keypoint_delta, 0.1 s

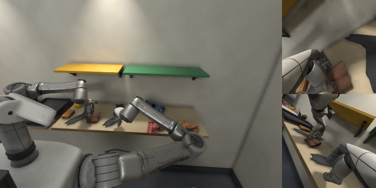R -145 559 771, -15 94 31, -42 -34 84, 31, tips 15 27 134, 24 74 135, 6 75 135, -11 75 131. L -346 564 870, -1 100 8, 16 8 -98, 52, tips 13 -16 134, 25 -85 136, 6 -85 135, -12 -86 131. Base. Camera 622, 1 42 91, 100 -2 0

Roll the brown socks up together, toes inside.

R500500500t499500500m500500500 L500512499501500501501500501t500501500i500500500m500500500r500500500 B500500500
